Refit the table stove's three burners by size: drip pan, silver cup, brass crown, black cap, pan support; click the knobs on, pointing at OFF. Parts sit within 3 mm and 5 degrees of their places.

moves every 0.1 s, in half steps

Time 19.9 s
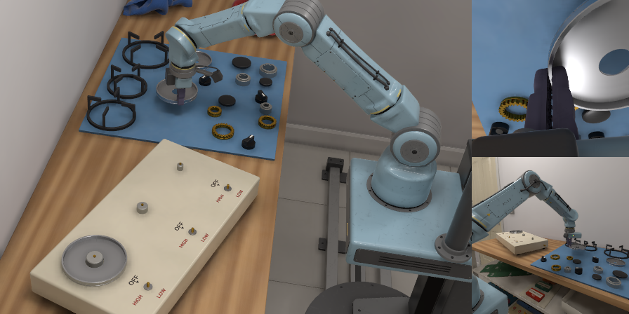C540 R489798656499600500477499597002e553710625

R485466398
R486468396e506478435
R484468395e506482435
R482472394e507486438
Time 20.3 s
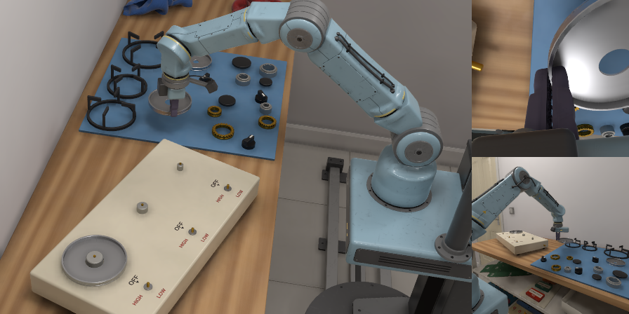C540 R485791633499600500477499597002e555705611

R486474396
R485474393
R485476393
R484478395
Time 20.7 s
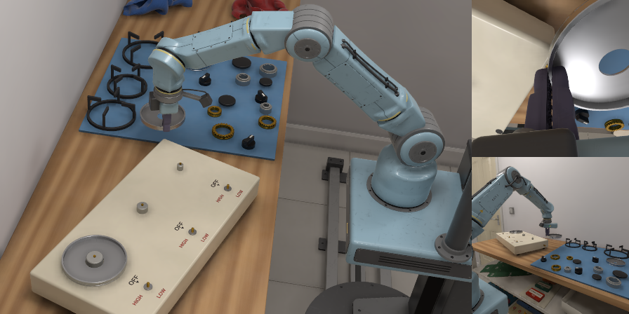C540 R482786610499600500477499597002e556703599

R484480392
R484482392
R484486395
R485488393
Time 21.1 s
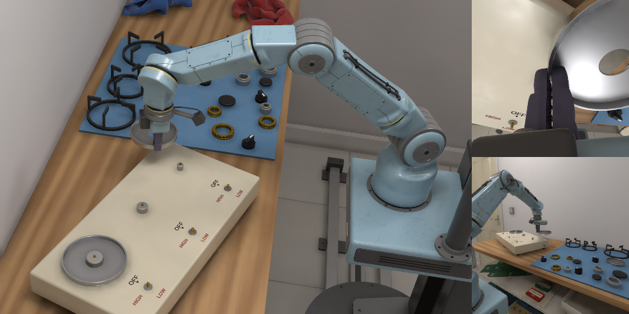C540 R478783587500600501477499597002e556705587

R485490393
R485494390
R482502394
R484508402
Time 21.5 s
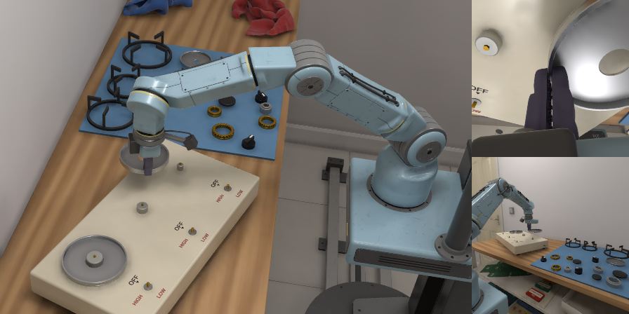C540 R474782563500600501477499597002e554711577

R489512421
R492512442
R496508473
hold
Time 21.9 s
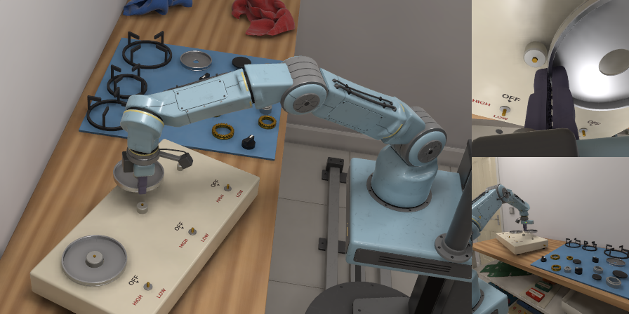C540 R473784553499600501477499597002e551718570

hold
R499498502
hold
R501500498
R502500489
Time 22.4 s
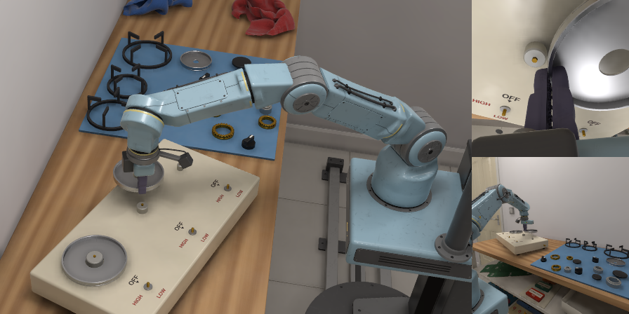C540 R473784553499600500477499597002e551718570

R505500477
R509502460499500502500
R512504451
R514508445502500501500
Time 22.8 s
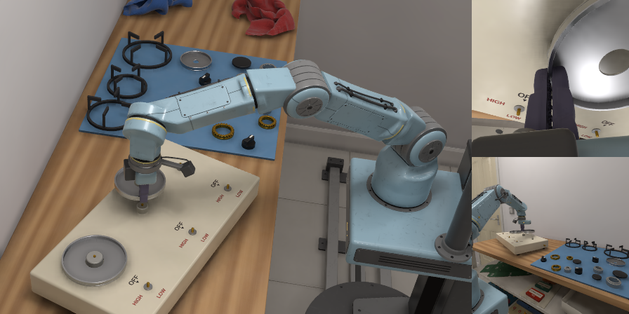C540 R474785546499600500477500597002e553718567

R511512445502500501500
R508520458
R507526471e503516476
R502530485
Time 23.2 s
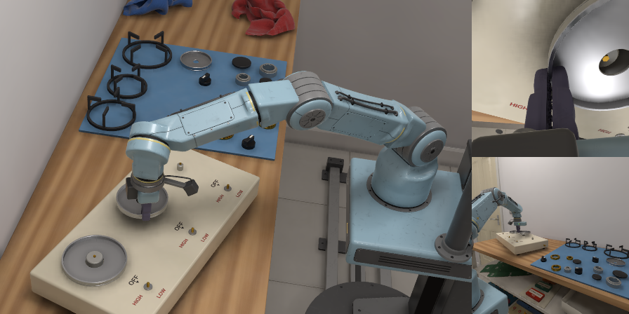C540 R476789536498600500477499597002e553722561

R500528496
R499522502
R500514500
hold
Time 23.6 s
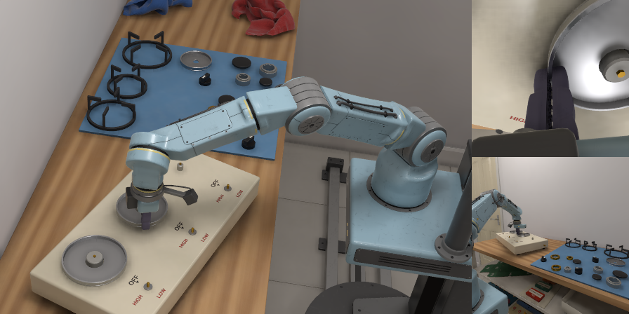C540 R476794536498600501477499597002e553724560

R502502501
R500502500
hold
R500502500499500502510
R500502500499500502508
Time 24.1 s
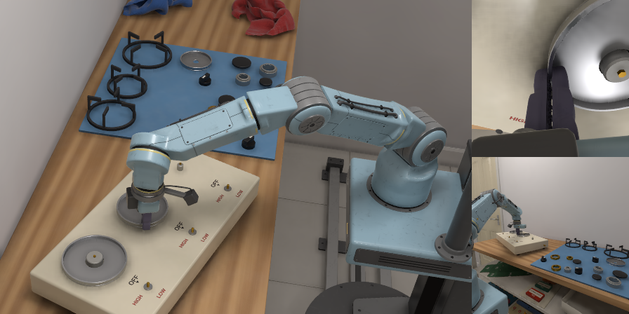C540 R477794536498600500477499597006e553723560

hold
hold
hold
R499498497
R500492496
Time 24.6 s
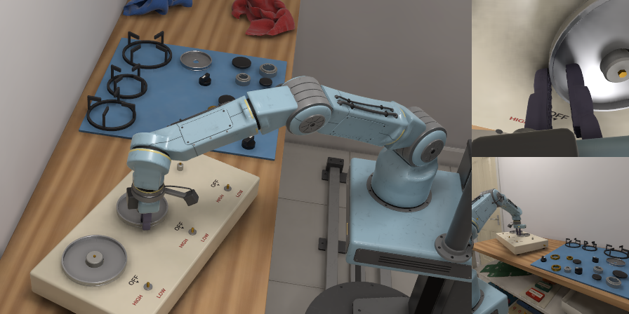C540 R477794536498600500477499597014e553723560

R500478496
R502464504
R506460532
R508464562500500500503
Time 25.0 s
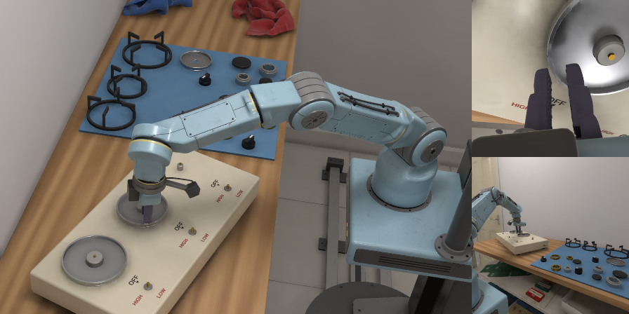C540 R477788538498600500477499597014e555719562

R511474587
R514486601
R515492607
R516496605
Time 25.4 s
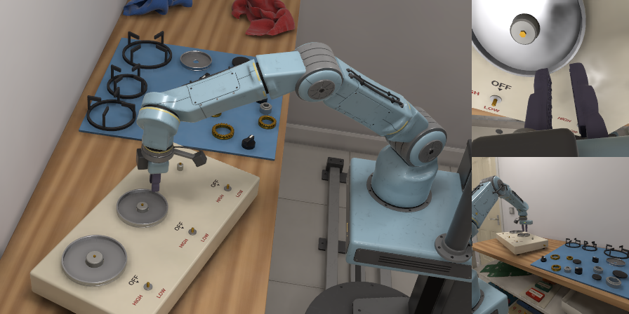C540 R480784559498600500477500597017e558708572

R514498604501500498500
R515500607
R513502606
R513502606
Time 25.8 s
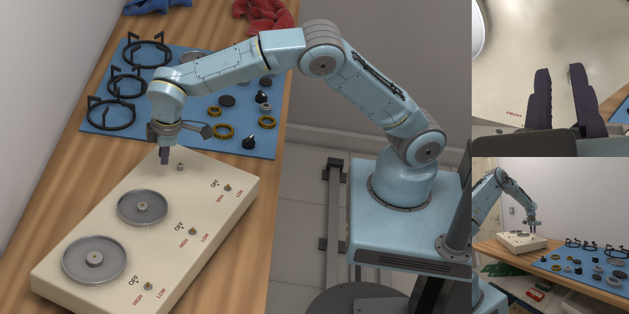C540 R483784582498600500477500597017e560701584

R513502606
R515504607e504488543
R515506607
R514506604
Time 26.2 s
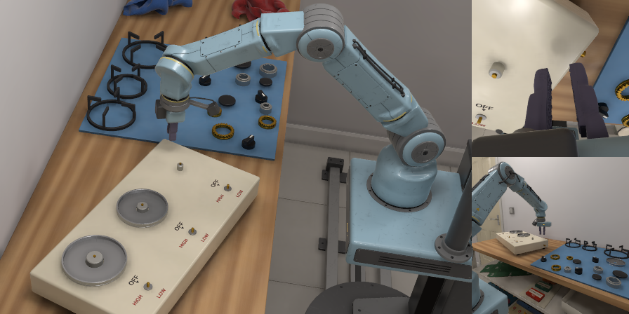C540 R487785605498600500477500597017e561699594

R513506606
R514506604
R515508607
R515508607
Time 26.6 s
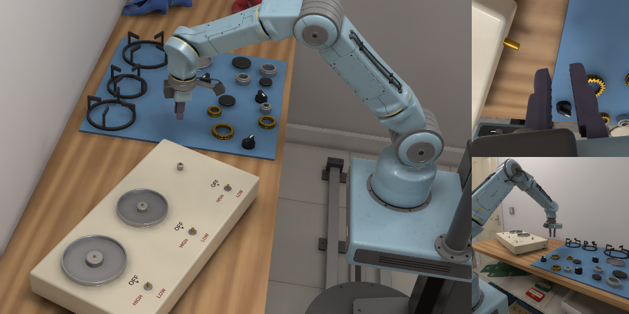C540 R490786628498600500477500597017e561698606

R513510606
R514512604
R514512604
R515512607
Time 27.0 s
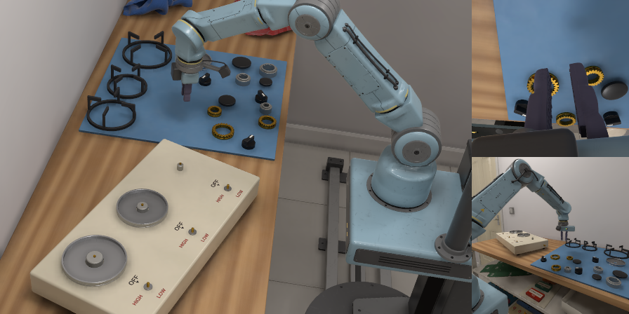C540 R493788651498600500477500597017e560701619

R514512604501500498500
R515514607
R513516606
R514516604
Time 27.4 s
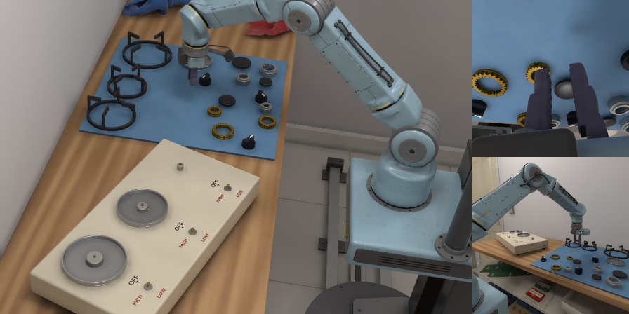C540 R496791674499600500477500597017e558706632

R513518606e493538559
R513520606e493544559
R514524601
R515526602
